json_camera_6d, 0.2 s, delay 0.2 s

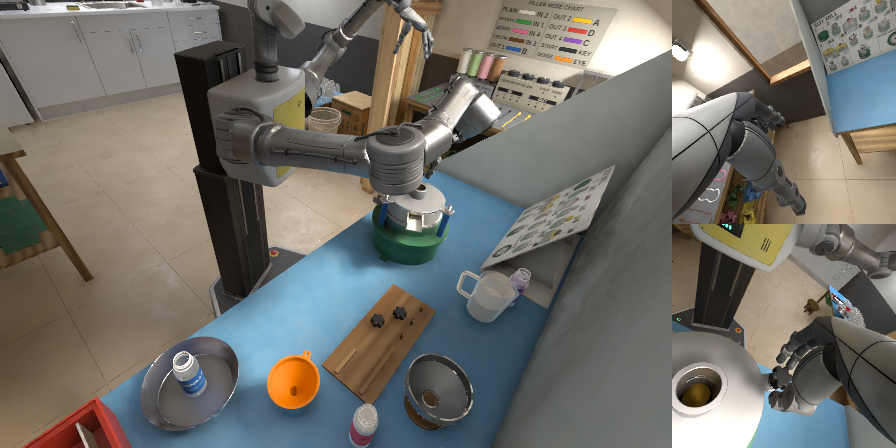R 254 -163 955, -6 75 65, -65 -53 55, 41, tips 14 22 134, 26 79 135, 6 79 135, -11 43 71. L 291 -662 1222, -7 76 65, -95 -25 19, 104, tips 9 10 133, 25 -112 135, 7 -113 135, -11 -113 131. Base. Camera 1464, 7 -76 -65
{"right": {"position": [0.254, -0.163, 0.955], "rotation": [-0.756, 0.390, -0.525, -0.651, -0.527, 0.546], "gripper": 0.041, "thumb": [0.014, 0.022, 0.134], "index": [0.026, 0.079, 0.135], "middle": [0.006, 0.079, 0.135], "ring": [-0.011, 0.043, 0.071]}, "left": {"position": [0.291, -0.662, 1.222], "rotation": [-0.301, 0.601, -0.740, -0.951, -0.246, 0.187], "gripper": 0.104, "thumb": [0.009, 0.010, 0.133], "index": [0.025, -0.112, 0.135], "middle": [0.007, -0.113, 0.135], "ring": [-0.011, -0.113, 0.131]}, "base": [0.000, 0.000, 0.000]}

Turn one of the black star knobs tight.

{"right": {"position": [0.253, -0.163, 0.955], "rotation": [-0.487, 0.540, -0.686, -0.871, -0.360, 0.335], "gripper": 0.033, "thumb": [0.015, 0.026, 0.134], "index": [0.026, 0.074, 0.135], "middle": [0.006, 0.074, 0.135], "ring": [-0.011, 0.043, 0.070]}, "left": {"position": [0.290, -0.662, 1.222], "rotation": [-0.301, 0.600, -0.741, -0.951, -0.246, 0.187], "gripper": 0.104, "thumb": [0.009, 0.010, 0.133], "index": [0.025, -0.112, 0.135], "middle": [0.007, -0.113, 0.135], "ring": [-0.011, -0.113, 0.131]}, "base": [0.000, 0.000, 0.000]}
